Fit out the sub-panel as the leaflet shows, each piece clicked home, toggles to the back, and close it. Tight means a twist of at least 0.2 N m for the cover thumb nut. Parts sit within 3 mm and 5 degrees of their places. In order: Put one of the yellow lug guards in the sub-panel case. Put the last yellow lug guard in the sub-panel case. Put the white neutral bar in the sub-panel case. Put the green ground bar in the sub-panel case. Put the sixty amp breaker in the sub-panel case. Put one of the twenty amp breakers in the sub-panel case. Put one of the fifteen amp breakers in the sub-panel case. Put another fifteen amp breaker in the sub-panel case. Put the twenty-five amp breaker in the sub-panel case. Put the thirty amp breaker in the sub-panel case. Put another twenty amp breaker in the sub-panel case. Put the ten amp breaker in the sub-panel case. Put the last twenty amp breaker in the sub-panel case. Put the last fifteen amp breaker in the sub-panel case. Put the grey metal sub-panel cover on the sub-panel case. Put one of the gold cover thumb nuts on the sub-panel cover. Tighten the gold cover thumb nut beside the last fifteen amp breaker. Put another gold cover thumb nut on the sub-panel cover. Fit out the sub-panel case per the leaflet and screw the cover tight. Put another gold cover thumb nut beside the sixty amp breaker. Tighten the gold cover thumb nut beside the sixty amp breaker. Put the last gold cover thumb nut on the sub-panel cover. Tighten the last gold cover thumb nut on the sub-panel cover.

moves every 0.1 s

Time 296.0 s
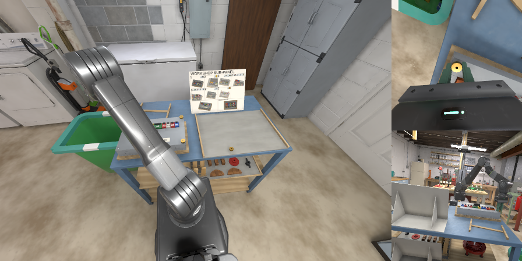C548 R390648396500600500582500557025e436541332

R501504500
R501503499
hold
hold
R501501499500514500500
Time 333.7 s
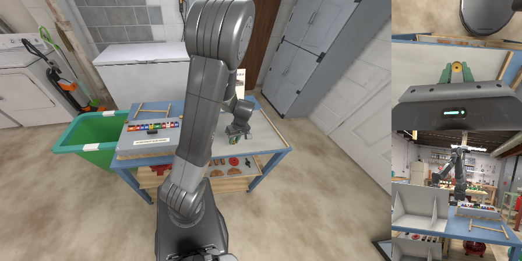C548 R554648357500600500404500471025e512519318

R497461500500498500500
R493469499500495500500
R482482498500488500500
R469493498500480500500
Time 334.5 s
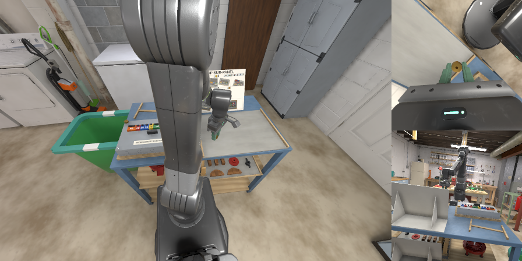C548 R524637355501600500446500416025e496512299

R436500496500457501500
R436500497500457501500
R436500496500457501500
R436500496500457501500
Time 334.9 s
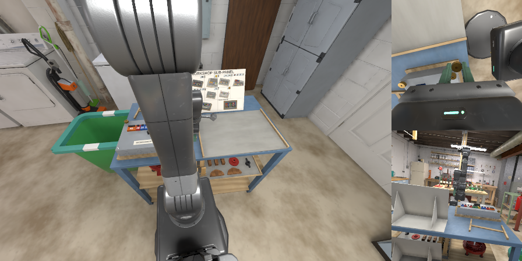C548 R496637353501600500509500400025e490511291

R436500496500457501500
R436500496500456502500
R436499497499456502500
R436499497499457501500
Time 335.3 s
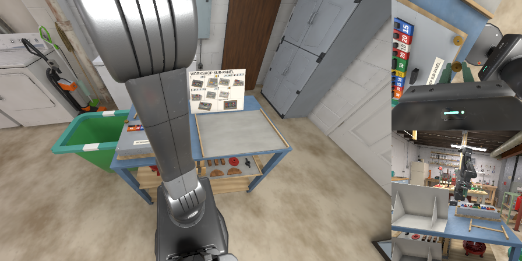C548 R468637351501600500569499428025e487511290

R436500497500457501500
R436500496500457501500
R436500497499457501500
R436500497499457501500
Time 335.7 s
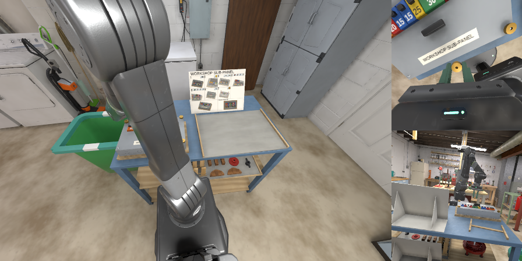C548 R440637349501600500599499485025e478512295

R436500497499457502500
R436500497499457502500
R436500497500457501500
R438500497500459501500
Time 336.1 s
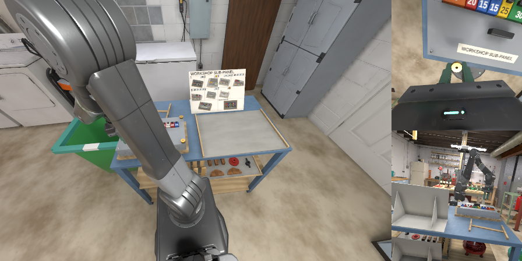C548 R412637347501600500588499548025e464516299

R447500497500464501500
R459502498500471501500
R474510499500482501500
R487517500499491501500
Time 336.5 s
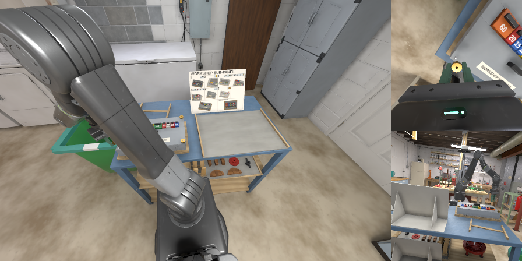C548 R397640345500600500564500577025e452520301

R495517501
R499512500500499500500
R501506500
hold
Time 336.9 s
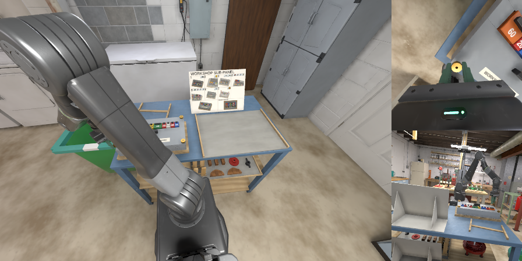C548 R396645346500600500563500578025e448522303

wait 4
R502499500
hold
hold
hold
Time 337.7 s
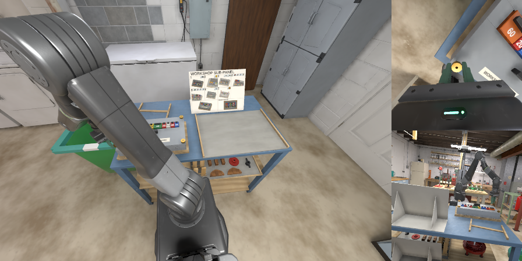C548 R396645346500600500563500578025e448522303

R501503499
R501507500
R501507500
R501505500
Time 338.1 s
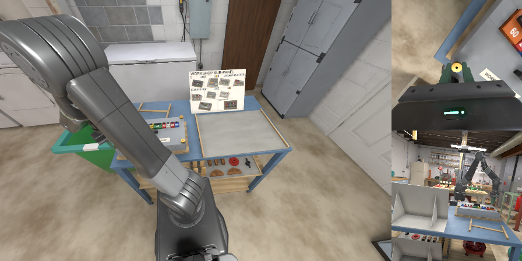C548 R396647346500600500563500578025e446523304

R501503500
hold
hold
hold
R501502499
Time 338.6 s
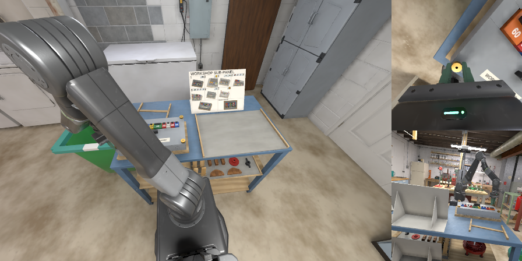C548 R396648346500600500563500578025e446524304

R501504499
R501503500
R501502500
hold
hold
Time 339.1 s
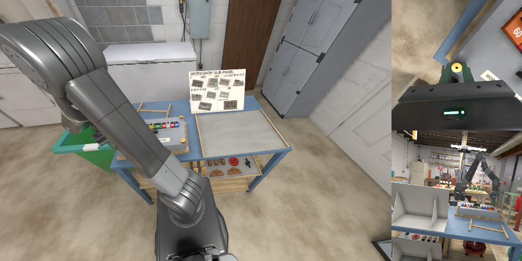C548 R396649346500600500563500578025e445524304

R501502500500514500500
R501502500500529500500
R501502500500543500500
R501502500501554500500
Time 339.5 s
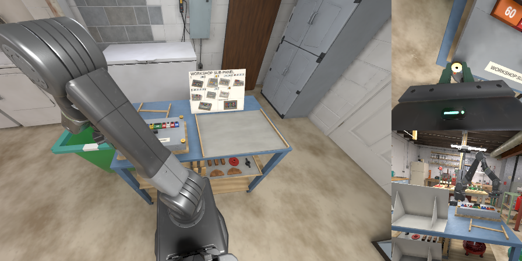C548 R396649346500600499588500548025e445524304

R501502500501559500500
R501502500500559500500
R501502500500559500500
R501502500500559500500
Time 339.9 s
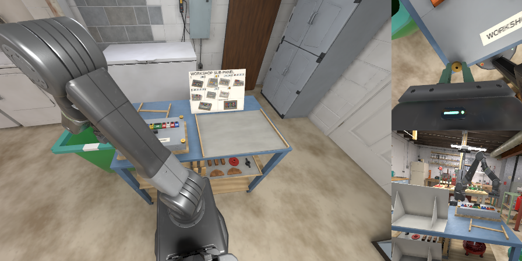C548 R396649346500600500593500462025e445524304

R501502500500560500500
R501502500500560500500
R501502500500559500500
R501501500500559500500
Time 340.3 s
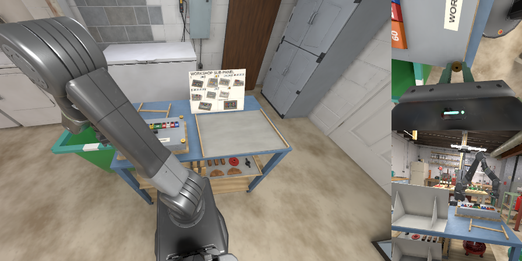C548 R396649346500600500529500404025e445524304

R501501500500559500500
R501501500500559500500
R501501500500560500500
R501501500500560500500
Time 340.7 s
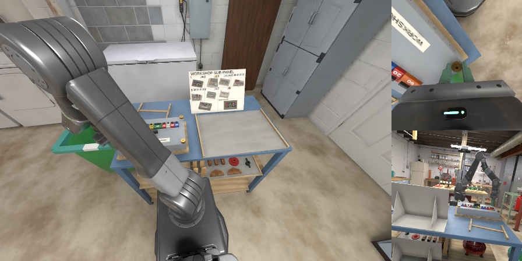C548 R396649346500600500443500418025e445524304

R501501500500559500500
R501501500500559500500
R501501500500559500500
R501501500500559500500
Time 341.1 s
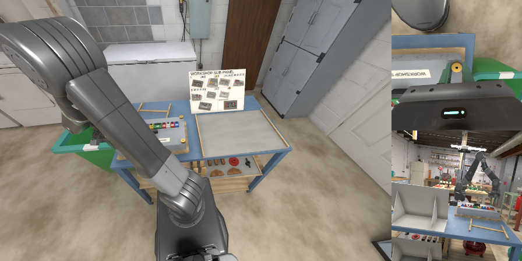C548 R396649346500600500400500492025e445524304

R501501500500560500500
R501501500500560500500
R501501500500559500500
R501501500500559499500
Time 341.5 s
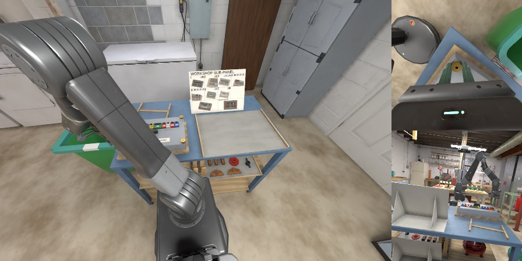C548 R396649346500600500432500573025e445524304

R502501500500559500500
R501501500500558500500
R501501500500549500500
R501501500500536500500
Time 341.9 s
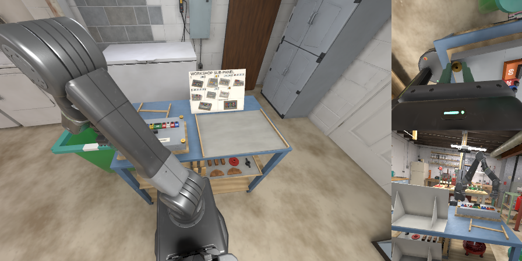C548 R396649346500600500507500600025e445524304

R501501500500520500500
hold
hold
R501501500500501500510
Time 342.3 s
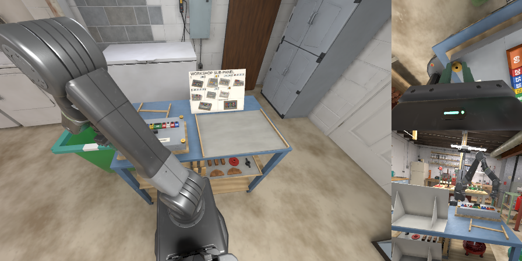C548 R396649346500600500524500597025e445524304

R501501500500501500508
hold
hold
hold
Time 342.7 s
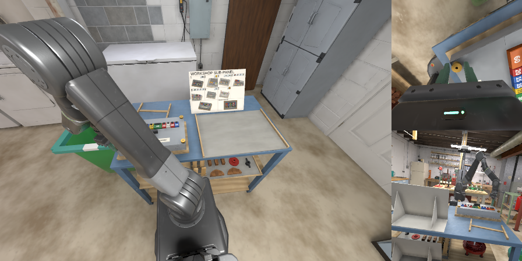C548 R396650346500600500525500597035e445524304

hold
R502499499500498500500
R502499499500488500500
R501499500500476500500
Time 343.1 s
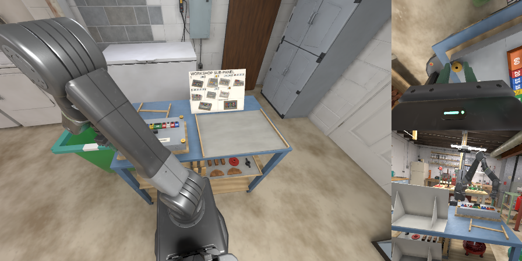C548 R396650346500600500518500598033e445524304

R500499500500461500500
R501499500500450501500
R501499500500446501500
R501499500500445500500
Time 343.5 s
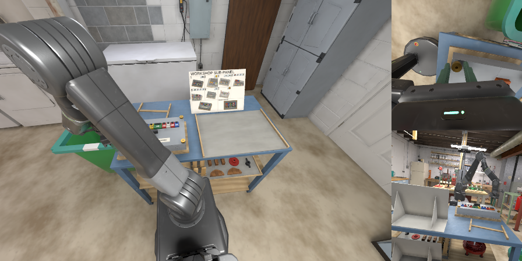C548 R396650346500600500451500587033e445524304

R501499499500444500500
R501499499500444500500
R501499500500445500500
R501500500500445500500
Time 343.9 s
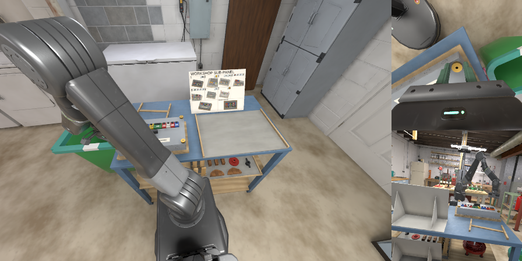C548 R396649346500600500402500520033e445524304

R501500500500445500500
R501499500500445500500
R501499500500445500500
R501499499500444500500
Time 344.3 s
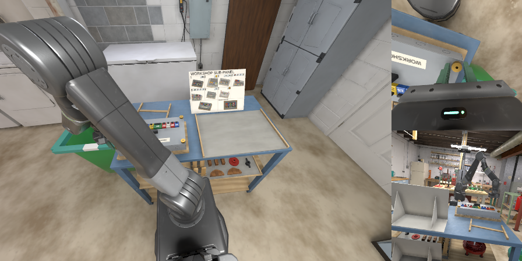C548 R396649346500600500420500441033e445524304

R501499499500444500500
R501499500500445500500
R501499500500445500500
R501499500500445500500
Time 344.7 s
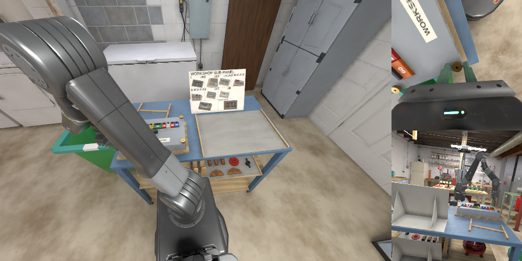C548 R396649346500600500491500400033e445524304

R501499500500445500500
R501499500500444500500
R501499499500444500500
R501499499500445500500
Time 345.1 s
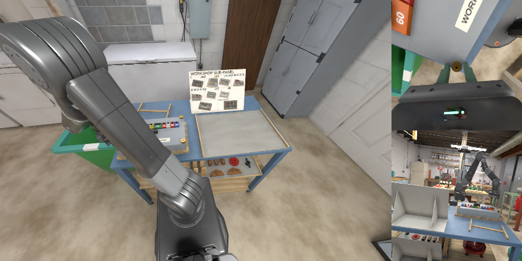C548 R396649346500600500569500428033e445524304

R501499500500445500500
R501499500500445500500
R501499500500445500500
R501499499500446501500
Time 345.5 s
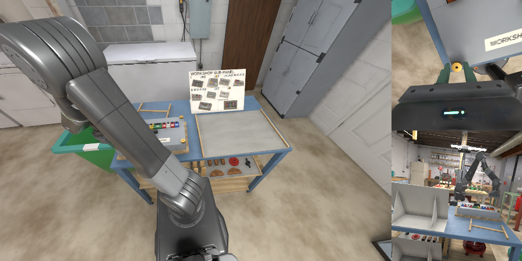C548 R396649346501600500600499503033e445524304

R501499499500456501500
R501499500500469500481
R501500500500483500500
hold
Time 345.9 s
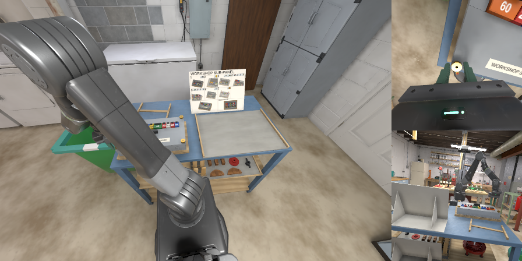C548 R396649346500600500586500551031e445524304

hold
hold
hold
R501499500500502500500
R501499500500512500500
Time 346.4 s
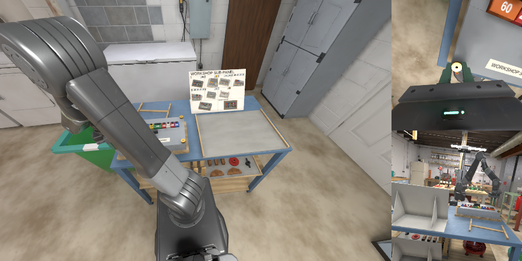C548 R396649346500600500588500548025e445524304

R501499500500524500500
R501499500500539500500
R501499500500550500500
R501499500500554500500
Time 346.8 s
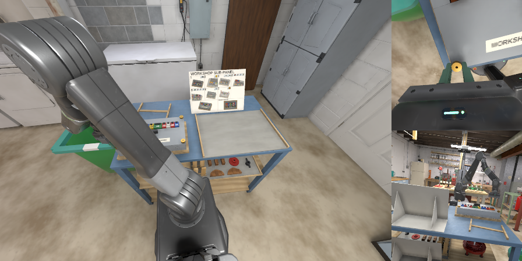C548 R396649346500600499599500487025e445524304

R501499500501555500500
R501499500501556500500
R501499500500556500500
R501499500500555500500
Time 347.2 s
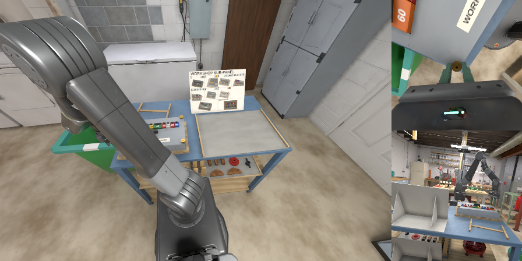C548 R396649346500600500556500417025e445524304

R501499500500555500500
R501499500500556500500
R501499500500556500500
R501499500500555500500
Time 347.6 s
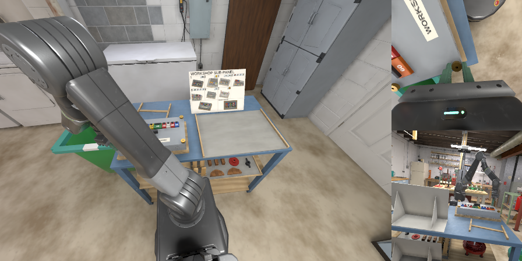C548 R396649346500600500475500403025e445524304

R501499500500555500500
R501499500501556500500
R501499500501556500500
R501499500500555500500
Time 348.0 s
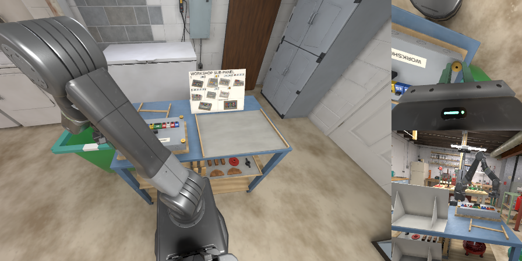C548 R396649346500600500411500455025e445524304

R501499500500555500500
R501499500500555500500
R501499500500556500500
R501499500501556500500
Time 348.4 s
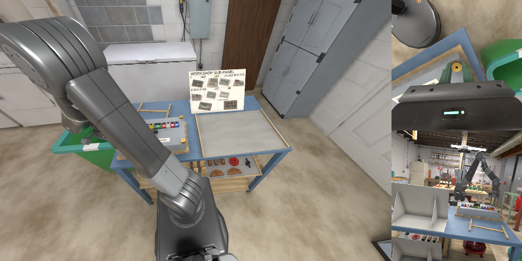C548 R396649346500600500407500537025e445524304

R501499500501555500500
R501499500500555500500
R501499500500556500500
R501499500500556500500
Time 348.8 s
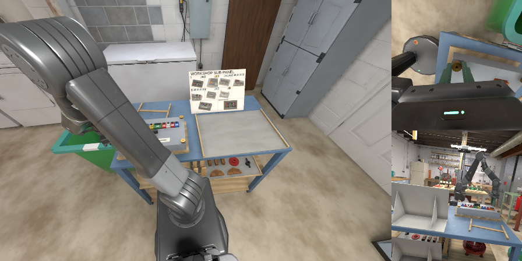C548 R396649346500600500466500594025e445524304

R501499500500553500500
R501499500500544500500
R501499500500532500500
R501499500500517500500
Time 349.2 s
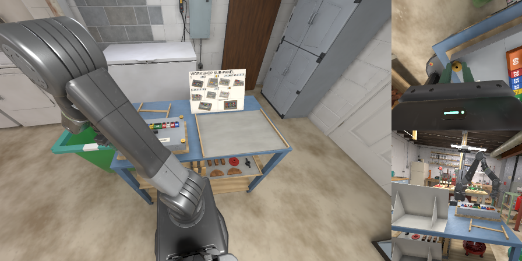C548 R396649346500600500524500597025e445524304

hold
hold
R501499500500500500510
R501499500500500500509
hold
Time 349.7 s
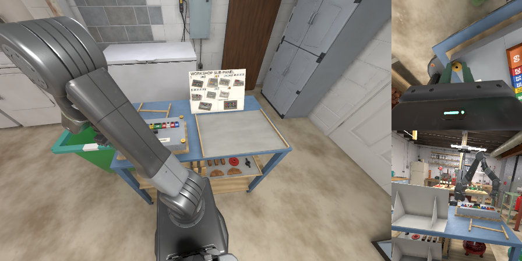C548 R396649346500600500526500597025e445524304

hold
R501499499500498500500
R501500499500488500500
R501500500500476500500
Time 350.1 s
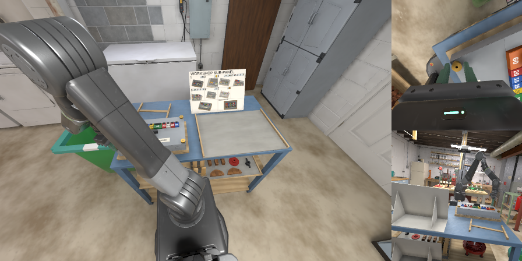C548 R396649346500600500518500598034e445524304

R501500500500461500500
R501499500500450500500
R502499499500446500500
R501499499500445500500
